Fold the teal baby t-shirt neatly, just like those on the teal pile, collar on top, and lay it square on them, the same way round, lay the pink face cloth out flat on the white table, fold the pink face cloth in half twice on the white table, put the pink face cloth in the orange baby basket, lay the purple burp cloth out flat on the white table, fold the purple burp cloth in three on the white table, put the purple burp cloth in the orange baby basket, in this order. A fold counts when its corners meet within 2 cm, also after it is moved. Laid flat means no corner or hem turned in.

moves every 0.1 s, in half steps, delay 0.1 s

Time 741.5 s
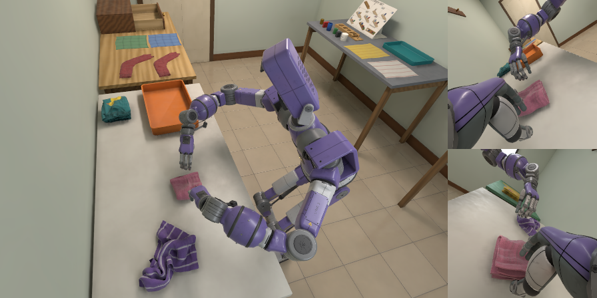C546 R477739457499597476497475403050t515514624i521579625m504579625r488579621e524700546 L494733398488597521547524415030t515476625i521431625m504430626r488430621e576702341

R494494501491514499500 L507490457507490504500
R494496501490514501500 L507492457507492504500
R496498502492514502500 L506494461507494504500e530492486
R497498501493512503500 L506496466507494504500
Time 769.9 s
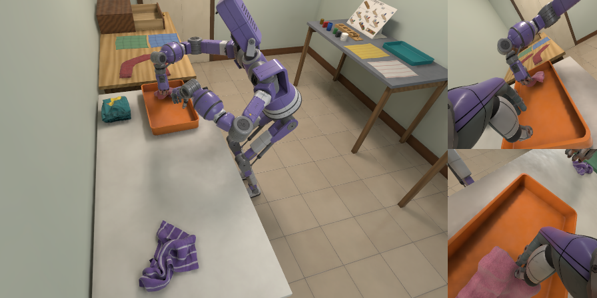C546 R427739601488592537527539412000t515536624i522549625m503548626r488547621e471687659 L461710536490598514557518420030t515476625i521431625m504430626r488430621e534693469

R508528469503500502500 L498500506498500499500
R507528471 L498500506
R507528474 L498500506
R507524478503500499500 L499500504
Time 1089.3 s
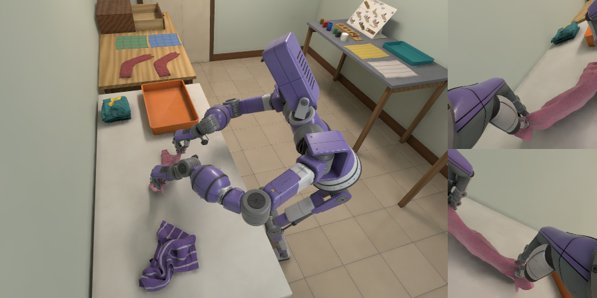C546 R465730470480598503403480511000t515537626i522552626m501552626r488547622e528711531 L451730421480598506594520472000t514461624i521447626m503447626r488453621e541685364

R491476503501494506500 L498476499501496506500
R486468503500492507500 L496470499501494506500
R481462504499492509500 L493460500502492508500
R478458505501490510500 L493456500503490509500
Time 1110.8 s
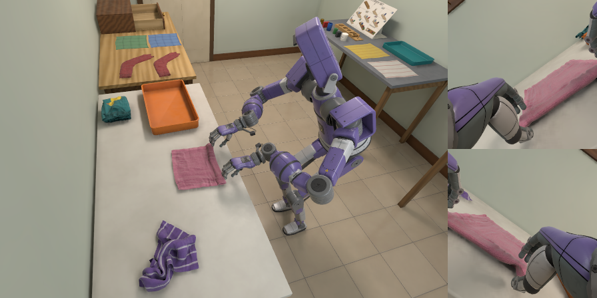C546 R510746499456588484416453471042t515519624i521576625m504575625r487576622e571727587 L524747449455588487585547525040t515480625i521426625m504425625r488425622e610706399

R486458503508506481500 L489460491505500482500
R479458503506504480500 L483460489506498480500
R475464503506502480500 L477462488507498478500
R466466502507500478500 L469466485507500478500
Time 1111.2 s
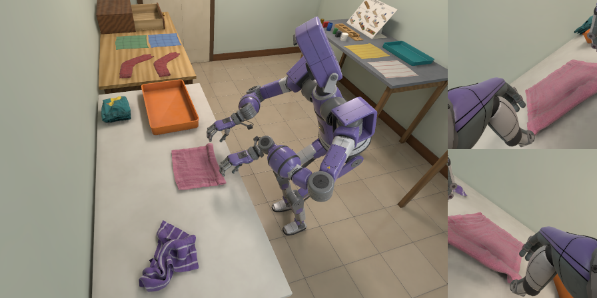C546 R507738500467594490410466473048t515515624i521578625m504578625r487579622e564723582 L523739447467594490590534527047t515484624i521422625m504422625r488422621e607699398

R460470500507500478500 L465468484505502477500e471460508
R458474499506500480500 L462474485506500480500e468462513
R460480500505500482500 L464478486506500483500e471472515
R467484500504500486500 L470486490504500486500
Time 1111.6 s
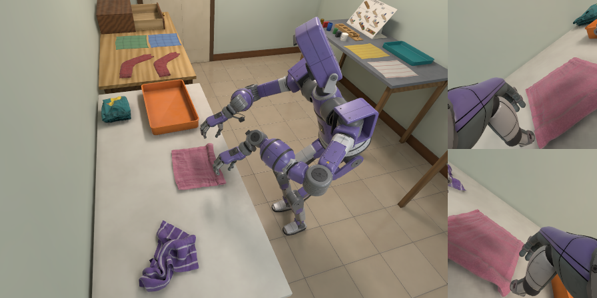C546 R500732500482598495406482472048t515515624i521578625m504578625r487579622e557716576 L516732444483598494594518528047t515484624i521422625m504422625r488422621e602691400

R474490500504500491500 L479490491502500489500
L489496495
R496498499
R500500500500500500500 L500500500
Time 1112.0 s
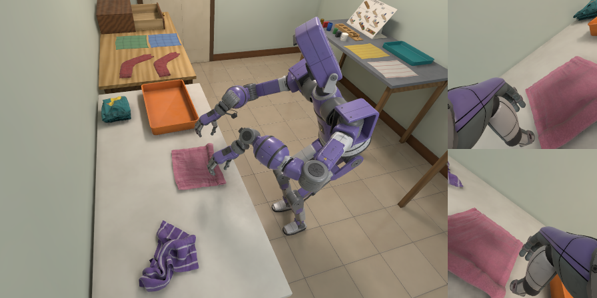C546 R495730500490599497405490472048t515515624i521578625m504578625r487579622e554712572 L512730443490599497595510528047t515484624i521422625m504422625r488422621e598689402

hold
Rr500501500 L500502500t500501500m500499500r500499500
R499506497501500498500 L499506502501500498500
R499512494 L497512505502500497500
R499520490501500496500 L493520507503500495500
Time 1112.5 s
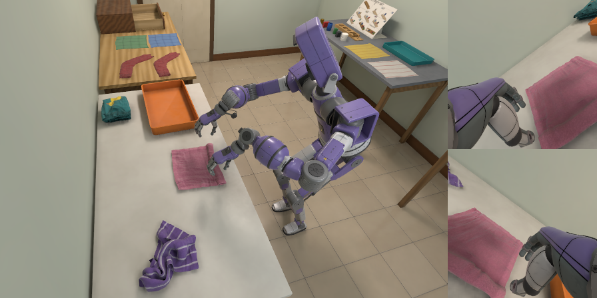C546 R495730500491600497405490472048t515515624i521578625m504578625r487579622e554712572 L512730443491600497595510528048t515485624i521422625m504421625r488421621e598689402

R499528487502500494500 L491528511502500494500
R497536486503500492500 L491534511502500494500
R497540486503500492500 L491538511502500494500
R498540489502500494500 L493540510502500494500
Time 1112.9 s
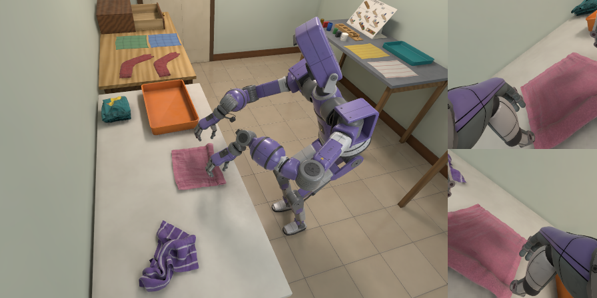C546 R495736498495600499404494471048t515515624i521578625m504578625r487579622e554714569 L510736445495600498596506528048t515485624i521422625m504421625r488421621e596691405

R498540492501500496500e503508495 L496540507502500497500
R499540494 L497542505501500498500
R499540497 L499542502501500498500
R500538500 L500536500e501510503
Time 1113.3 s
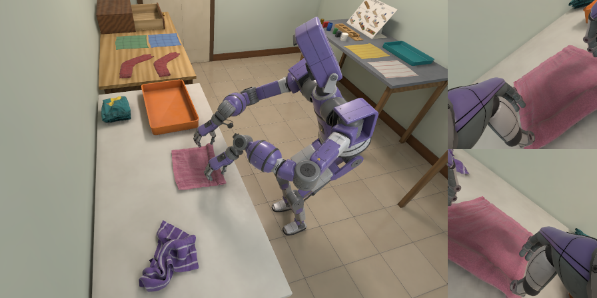C546 R494744496498600500404498471048t515515624i521578625m504578625r487579622e554716567 L509744446498600500596502528048t515485624i521422625m504421625r488421621e594695407

R500536500 L503534499
R500524500 L502524501
R500518500 L502518501
L500510500
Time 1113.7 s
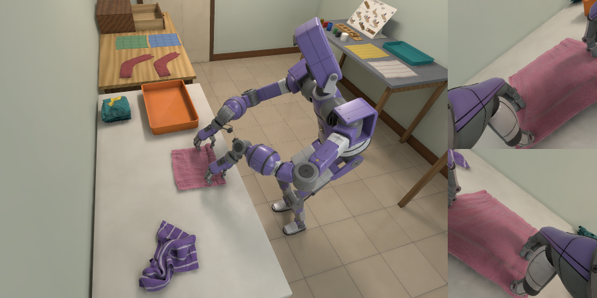C546 R494751496498600500404498471048t515515624i521578625m504578625r487579622e556719567 L510751446499600500596501528048t515485624i521422625m504421625r488421621e595698408

hold
Rt500499500
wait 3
R500502500 L500502500
Lt501500500
L500504500
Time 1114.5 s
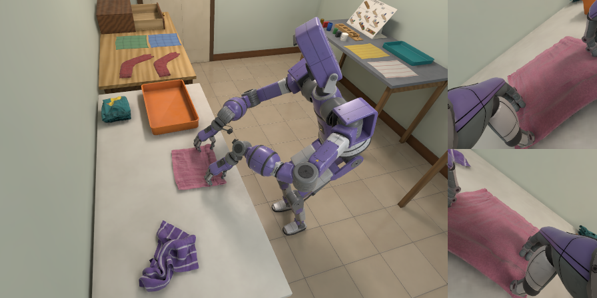C546 R494752496498600499404498471048t515515624i521578625m504578625r487579622e556719567 L510753446498600500596502528049t515485624i521422625m504421625r488421621e595698408

hold
L500504500
hold
R500502500t500499501 L500504500
hold
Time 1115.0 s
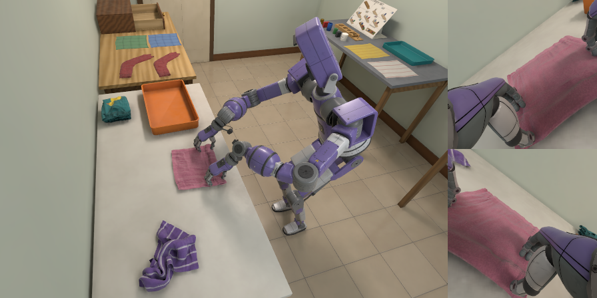C546 R494752496498600499404498471048t515515625i521578625m504578625r487579622e556719567 L510753446498600500596502528049t515485624i521422625m504421625r488421621e595699408

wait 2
R500502500501502496500t500499500 L497502501499500497500
R500502500503502492500 L497500501501500496500
R498502499504500491500 L500502500502500494500
R498504499503500492500 L500502500502500494500
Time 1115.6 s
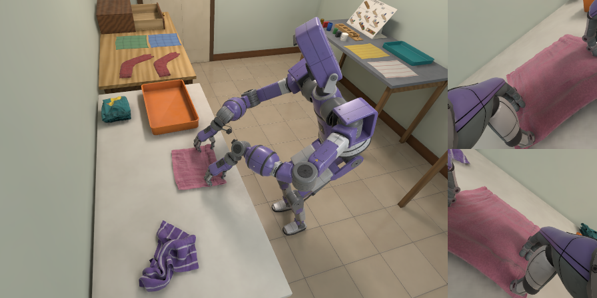C546 R494753496502600501404502472048t515515625i521578625m504578625r487579622e556719566 L509753446501600500596499528049t515485624i521422625m504421625r488421621e594698409

hold
Rt500499499
Lm500501500
Li500499500
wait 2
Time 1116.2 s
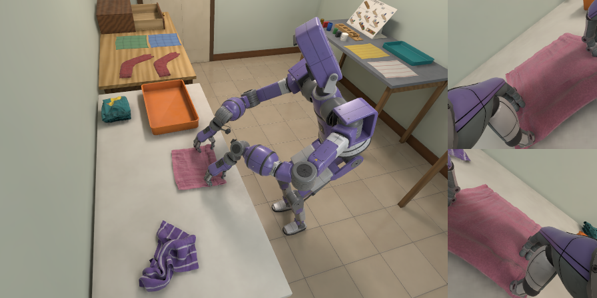C546 R495753496505600501404505472049t515514624i521578625m504578625r487579622e555718565 L510753447503600501596497528049t515485624i521421625m504421625r488421621e594698409

hold
R497502501 Lt500499500
Lt499500500m501500501
Rt499500500m500501500
Rt499501501
hold
Rm499501501 Lt498517500
Lt497516501
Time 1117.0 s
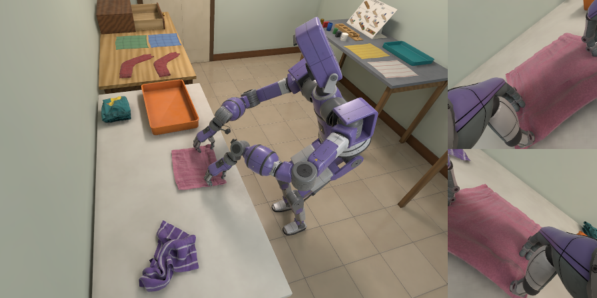C546 R494753496505600501404505472049t515514625i521578625m504579625r487579622e555718565 L510753446503600501596497528049t515485624i521421625m505421626r488421621e594698409

Rt500501500 Lt497515500
Lt497513498
Lt498513497
hold
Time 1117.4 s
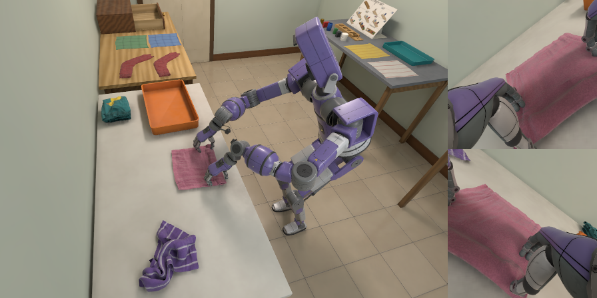C546 R494753496505600501404505472049t515514625i521578625m504579626r487579622e555718565 L510753446503600501596497528070t511506624i521421625m505421626r488421621e594698409

Rt500501499
hold
hold
Rm501500500
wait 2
Rt497484500
Rt497486501
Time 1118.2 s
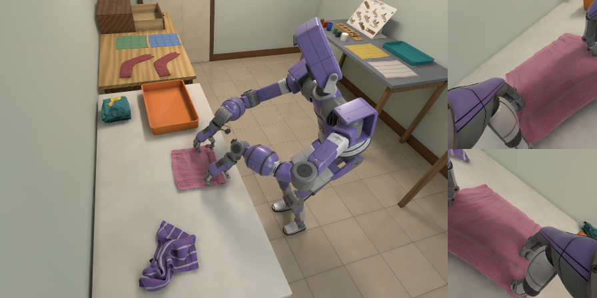C546 R494753496505600501404505472049t515515624i521578625m504579626r487579622e555718565 L510753446503600501596497528077t510514622i521421625m505421626r488421621e594698409

Rt497487501
Rt498489499
Rt498488498
Rt498488497
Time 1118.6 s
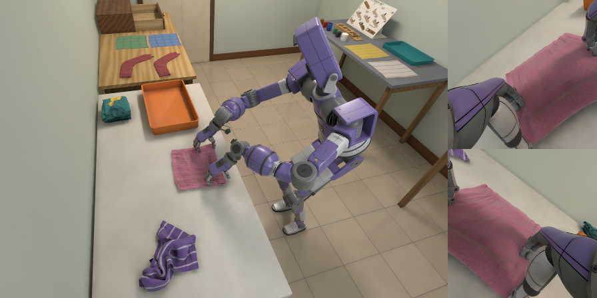C546 R494753496505600501404505472066t512497625i521578625m504579626r487579622e555718565 L510753446503600501596497528077t510514622i521421625m505421626r488421621e594698409

hold
hold
hold
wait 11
R501494498 L500496500
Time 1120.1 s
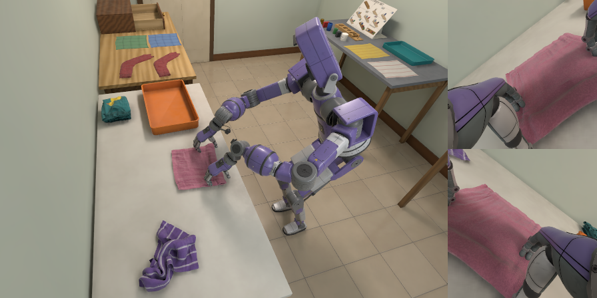C546 R494753496505600501404505472076t510487622i521578625m504579626r487579622e555718565 L510753446503600501596497528077t510514622i521421625m505421626r488421621e594698409

R501484498499500502500 L500488500499500502500
R499476497498498506500 L497478501499500504500
R499472497496498509500 L496472499497500508500
R501470496495500511500 L496468499498500511500
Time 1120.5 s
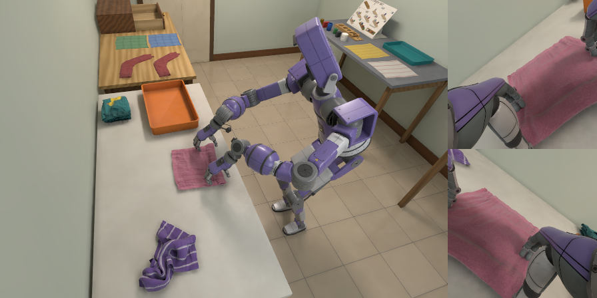C546 R494750495502600501404502472076t510487622i521578625m505579626r487579622e555718565 L509750447501600500596499528078t510514622i521421625m505421626r488421621e594697409

R499472494495500511500 L493472500497500512500
R497478493496500514500 L488480500496500514500
R493488493496500517500 L483488501496500514500
R485496490495500518500 L476494501495500518500
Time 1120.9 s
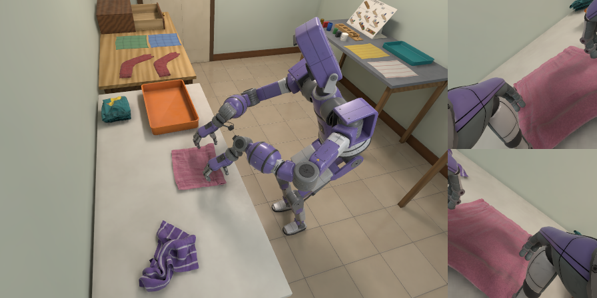C546 R493745494492600497404492472076t510487622i521578625m505579626r487579622e555718567 L507745446492600497596509528078t510514622i521421625m505421626r488421621e595696408

R479498489494500520500 L469498499494502520500
R484504492496500514500 L477504499496502514500
R493510496 L488508500498500506500e498500503
R498518499499500502500 L496516499
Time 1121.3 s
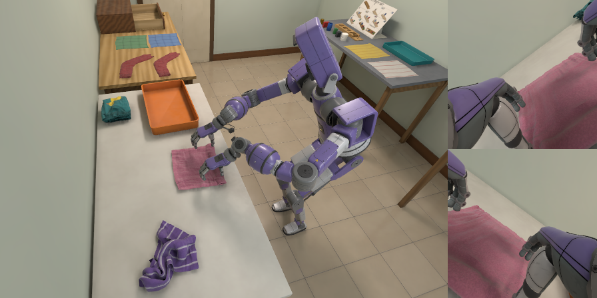C546 R490744492481598494406481472076t510487622i521578625m505579626r487579622e556719567 L502745446481598494594520527078t510514622i521421625m505421626r488421621e594698409

R500524500 L498524499
R500526500 L502526501
R500518500 L502520501
R500510500 L500510500
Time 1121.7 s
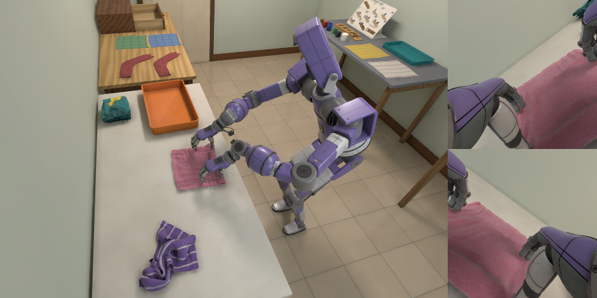C546 R490749492481598494406480472076t510487622i521578625m505579626r487579622e558721567 L501749446481598494594520527078t510514622i521421625m505421626r488421621e594699409

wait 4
L500502500
hold
R498502499 L500504500
hold
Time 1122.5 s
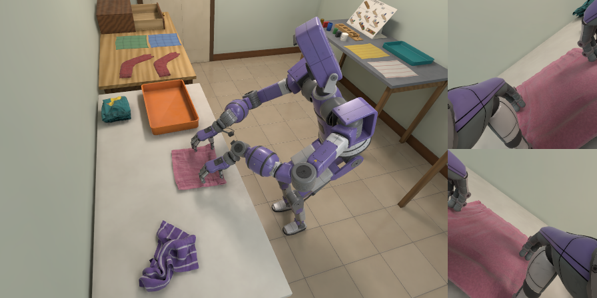C546 R490750492481598494406480472076t510487622i521578625m505579626r487579622e558722567 L501750446481598494594520527078t510514622i521421625m505421626r488421621e594700410

L498504499
hold
hold
hold
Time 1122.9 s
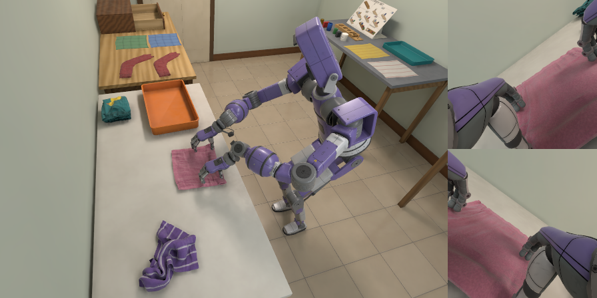C546 R489750492481598494406480472076t510487622i521578625m505579626r487579622e558722567 L501751446481598494594520527078t510514622i521421625m505421626r488421621e594700410

R502500501
R503502502 L503502499
R505502503 L506502502
R506502502 L509504501
R509502504 L511504502
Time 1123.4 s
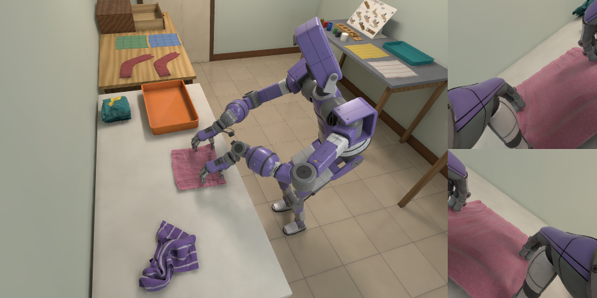C546 R490750492481598494406480472076t510487622i521578625m505579626r487579622e558722567 L502751446481598494594520527077t510513622i521421625m505421626r488421621e594701410

R511504505 L512504503
R511504505 L513506502499500502500t500501500
R511502505501500503500 L515506503
R512502503 L515506503
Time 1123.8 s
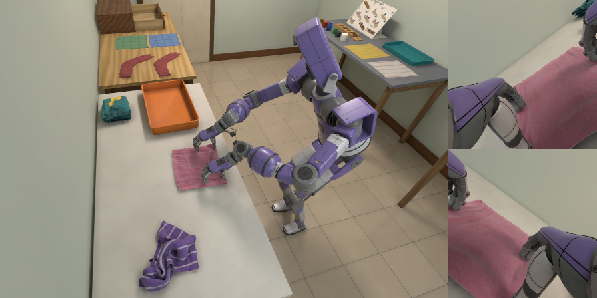C546 R492751493481598494406480472076t510488622i521578625m505579626r487579622e559723569 L504751447480598494594520527075t510511623i521421625m505421626r488421621e596701409

R512504503 L514506504
R511504505 L515506503
R513504506 L515506503
R513504506 L515506503
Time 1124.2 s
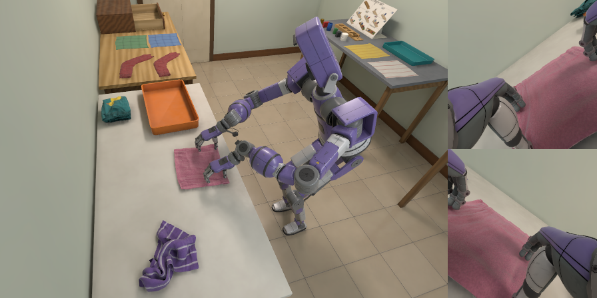C546 R495751494480598494406479472075t510488622i521578625m505579626r487579622e560724570 L507751447481598494594520527074t510510623i521421625m505421626r488421621e597701407

R513504506 L515508503
R511504505 L515508503
R509504504 L512506503
R509504504 L511506502
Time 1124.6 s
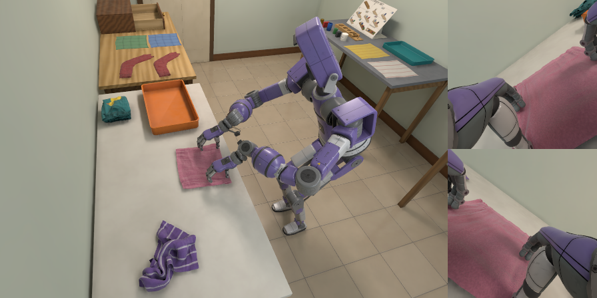C546 R497751495480598494406479472075t510489622i521578625m505579626r487579622e561724572 L510751448480598494594520527074t510510623i521421625m505421626r488421621e598702406

L509506501
R503504502
hold
hold
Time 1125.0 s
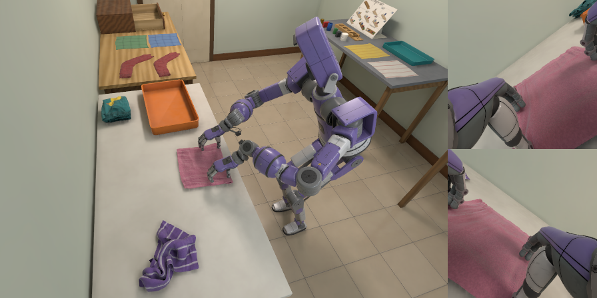C546 R498751496480598494406479472074t510489623i521578625m505579626r487579622e562725573 L511751448480598494594520527074t510510623i521421625m505421626r488421621e599702406

hold
R502496501 L503498499
R501486503501500498500 L504490498500500500500
R498478503502500497500 L502480497501498498500
R498470503501500496500 L501470496502498497500
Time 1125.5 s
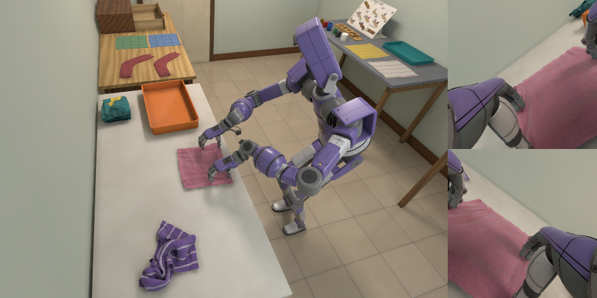C546 R499749496481598495406480472076t510488622i521578625m505579626r487579622e562724573 L512750448481598494594520528076t510512623i521421625m505421626r488421621e599702405

R497464505502500494500 L500464493503500492500
R495460508504500491500 L501460491504500491500
R493460507503500488500 L499460490502500489500
R491460506503500488500 L497460491502500489500
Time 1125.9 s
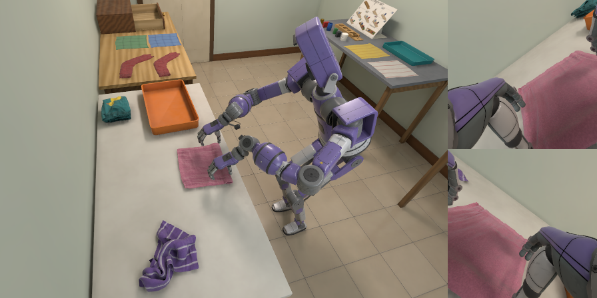C546 R498742497487599497405486472076t510487622i521578625m505579626r487579622e559721572 L512742447487599496595514529077t510513622i521421625m505421626r488421621e599698404

R488464507502500489500 L493466488502500489500
R488468507504500491500 L492468490504500491500e490472501
R490478505503500492500 L493478493504500491500
R492484502502500494500 L495484497
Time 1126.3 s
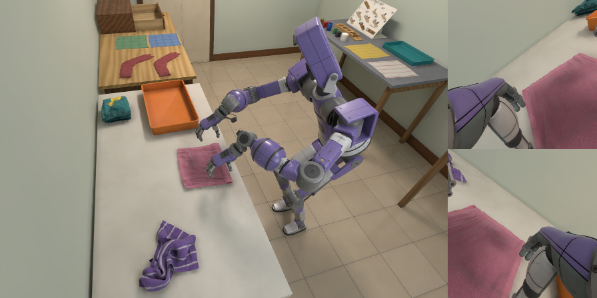C546 R496735499494600499404494472076t510487622i521578625m505579626r487579622e555716570 L511735444494600498596507529077t510513622i521421625m505421626r488421621e597693404

L497492498
hold
L500500500501500498500
R500500500
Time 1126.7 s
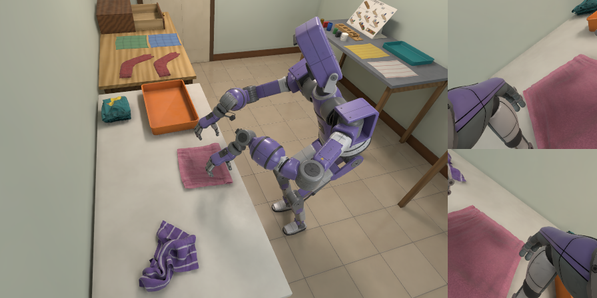C546 R495734499496600499404496472076t510487622i521578625m505579626r487579622e554714569 L510734444495600499596505529077t510513622i521421625m505421626r488421621e596691405

L500500500500500500500
Lt504489502i500487500m499488499r500486500
Lt505492502i500484500m499486500r500481500
Lt504499501i500479500m499479500r500483500
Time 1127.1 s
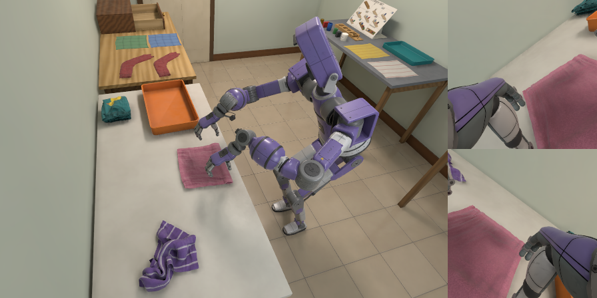C546 R495734499496600499404496472076t510487622i521578625m505579626r487579622e554714569 L511734444496600499596504529078t512507624i521414626m504415626r488413622e596691405

Lt502507499m500483499r500487500
Lm500487499
Li500496499r500494500
Lr500496500
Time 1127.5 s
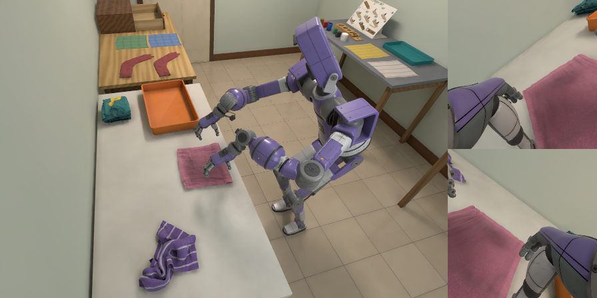C546 R495734499496600499404496472076t510487622i521578625m505579626r487579622e554714569 L511734444496600499596504529096t515512623i521397625m504395625r487397622e596691405

hold
hold
Rt503511503i500513501m499513500r500513500
Rt505509502i500519500m500515500r500514500
